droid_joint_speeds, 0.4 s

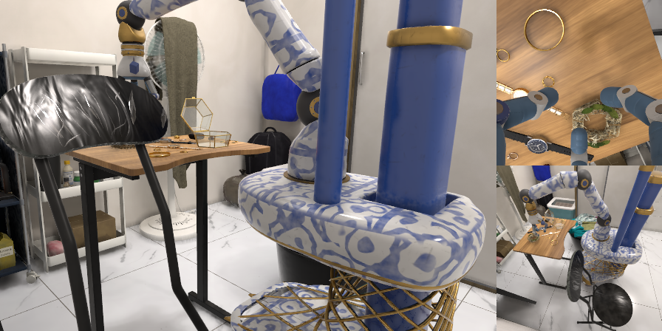R joints -32 27 -9 81 5 73 -8, 512 215 800, -1 0 -100, 86 51 -1, 47, tips 0 -32 146, 28 16 146, -27 16 147. Torso joints 273. Base. Camera -406 757 875, 66 -72 -21, -74 -68 2

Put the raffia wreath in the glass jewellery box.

[0.15, 0.43, 0.02, -0.51, 0.05, 0.07, -0.10, 0.69, 0.000, 0.003, 0.000, 0.001, -0.001, 0.000, 0.001, 0.000, 0.000, 0.000, 0.000, 0.000, 0.000]
